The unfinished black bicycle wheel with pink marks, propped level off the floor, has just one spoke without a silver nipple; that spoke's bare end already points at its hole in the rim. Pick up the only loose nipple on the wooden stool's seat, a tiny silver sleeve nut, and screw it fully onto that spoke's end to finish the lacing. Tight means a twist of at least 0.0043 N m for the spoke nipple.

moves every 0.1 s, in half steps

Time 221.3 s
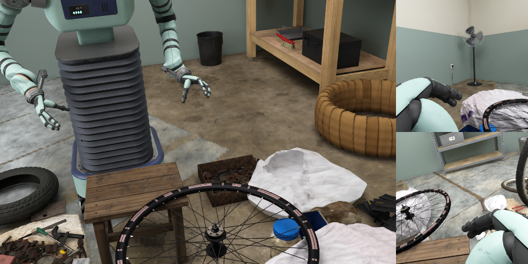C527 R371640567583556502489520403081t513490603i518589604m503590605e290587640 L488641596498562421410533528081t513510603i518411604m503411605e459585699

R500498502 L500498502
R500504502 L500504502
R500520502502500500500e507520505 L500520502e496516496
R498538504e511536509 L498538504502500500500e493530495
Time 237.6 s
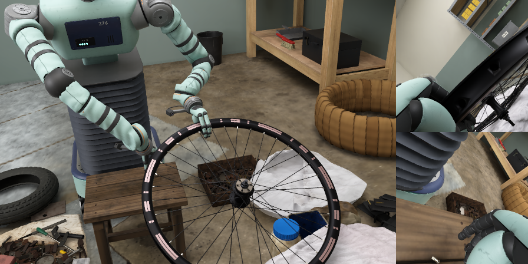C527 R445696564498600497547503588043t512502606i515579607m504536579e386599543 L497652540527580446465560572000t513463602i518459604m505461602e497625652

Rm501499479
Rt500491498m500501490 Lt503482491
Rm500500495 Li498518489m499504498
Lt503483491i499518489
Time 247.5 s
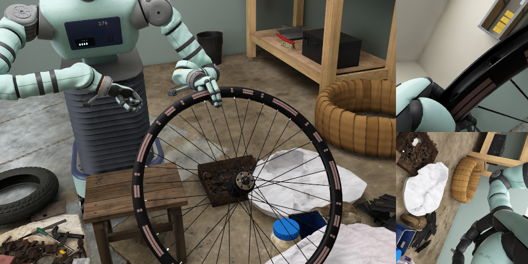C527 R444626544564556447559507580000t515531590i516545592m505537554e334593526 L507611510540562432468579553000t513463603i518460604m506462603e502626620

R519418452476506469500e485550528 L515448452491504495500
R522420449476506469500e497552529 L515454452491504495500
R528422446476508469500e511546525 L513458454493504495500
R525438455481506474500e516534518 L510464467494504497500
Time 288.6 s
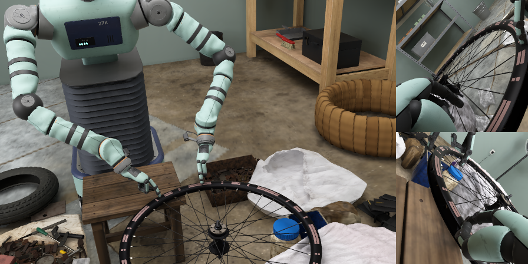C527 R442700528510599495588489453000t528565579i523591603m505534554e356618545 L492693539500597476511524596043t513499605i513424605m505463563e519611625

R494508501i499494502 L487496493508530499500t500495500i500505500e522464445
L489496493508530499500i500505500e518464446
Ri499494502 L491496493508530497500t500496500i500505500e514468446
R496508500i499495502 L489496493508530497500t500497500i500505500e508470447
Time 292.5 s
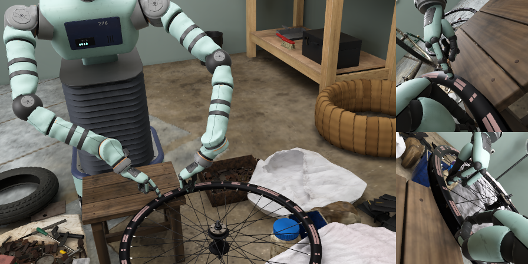C527 R442701528510599495588489453000t528565579i524593602m505534554e355618544 L479700531498600506592500539000t512468605i515460605m505463560e511605587

L496506498t501497499
Lm500500501
Ri500496501
hold
hold
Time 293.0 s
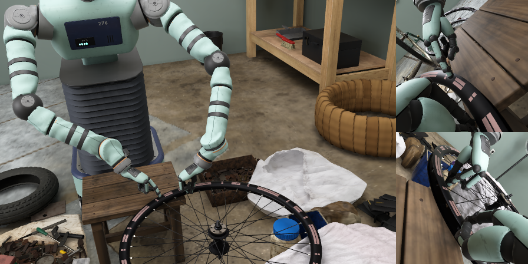C527 R442701528510599495588489453000t528565579i524593602m505534554e355618544 L479701531498600505592500539000t512469605i515461604m505463561e510606587

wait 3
Ri499496501 L496502500
L492502499
L488500497
L485500496
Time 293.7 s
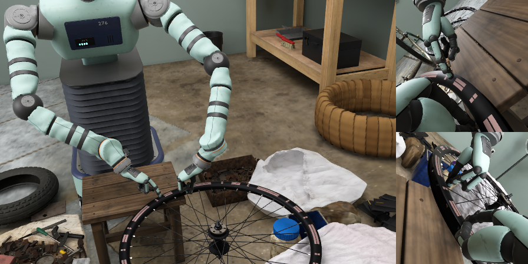C527 R442701528510599495588489453000t528565579i524593601m505534554e356618544 L477701531498600506592500539000t512470605i515461604m505463561e509606586

Ri500495502 L485500496
L488498497t500495498i501501499m500500499
Ri500494502 L488496499t500494498i500499500
Ri499495502 L492494499t501490497i501506497m500500498
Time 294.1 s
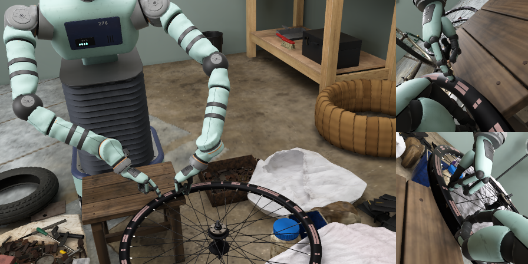C527 R442701528510599495588489453000t528565579i524593601m505534554e355618544 L475701530498600505592500539000t512469605i516462604m505463560e508606585

L498488502t502487496i501507496m500500497
Ri499495502 L505484506t502489497i501504498
Ri500495502 L515486508t503492498i500498501m500500498
L523490509i500499500
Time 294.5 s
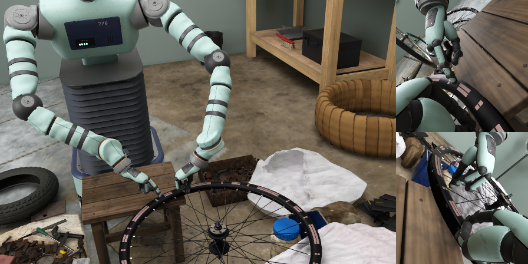C527 R442701528510599495588489453000t528565579i524593602m505534554e355618544 L476699530498600505592499539000t510468604i516462604m505463557e510605586

L519494510t503489497i499505498
L517498508t503487496i500509496m500500498
hold
L502496502t503496499i501502499m500500498
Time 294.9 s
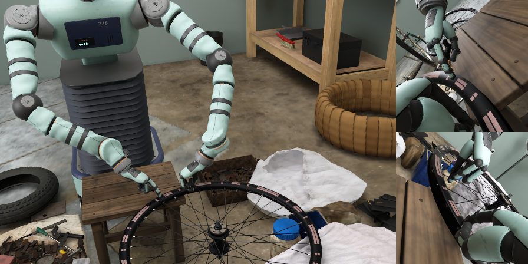C527 R442701528510599495588489453000t528565579i524592602m505534554e355618544 L480699532498600505592500539000t509466604i514460604m505463556e512605588

hold
Li501501500m500500501
Lt503497498
Ri499495502 L500500502t502499499i501500500m500500503
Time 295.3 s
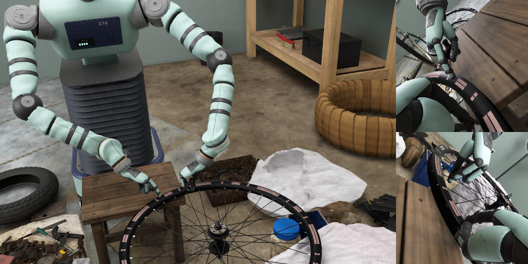C527 R442701528510599495588489453000t528565579i524592602m505534554e355618544 L480699532498600505592500539000t510466604i515458605m505463556e512604588

L504502504t502502500i500496501m500500505
Lt502504500i499492501m500500505
Lt502503500i499491501m500500505
Li498493500
